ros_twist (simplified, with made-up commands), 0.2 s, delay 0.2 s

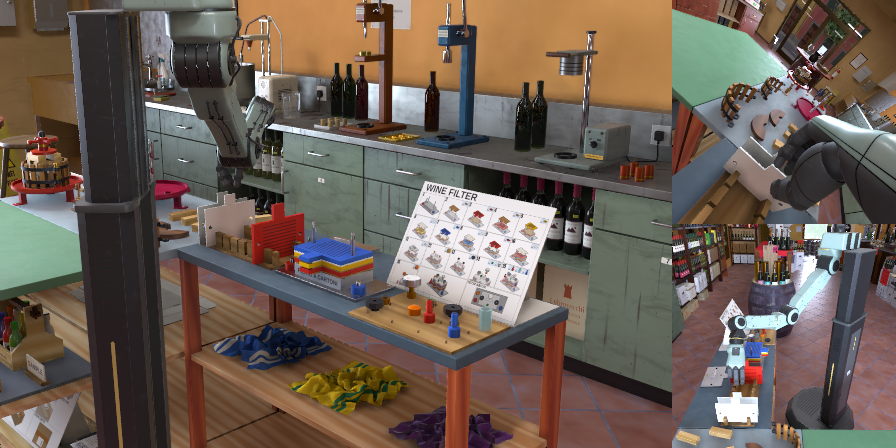R 40 746 203, 2 6 -100, -74 67 2, 18, tips 20 38 149, 31 74 150, 8 74 150, -13 48 80. Base. Camera 353 -1784 763, 0 96 -27, 100 0 -1

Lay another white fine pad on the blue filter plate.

twist: {linear: {x: -0.010, y: 0.025, z: -0.055}, angular: {x: 0.00, y: 0.07, z: -0.04}}
gripper: {position: 0.018}
thumb: {thumb_x: 0.000, thumb_y: 0.000, thumb_z: 0.000}
index: {index_x: 0.000, index_y: 0.000, index_z: 0.000}
middle: {middle_x: 0.000, middle_y: 0.000, middle_z: 0.000}
ring: {ring_x: 0.000, ring_y: 0.000, ring_z: 0.000}
cmd_vel: {linear: {x: 0.000, y: 0.000}, angular: {z: 0.00}}
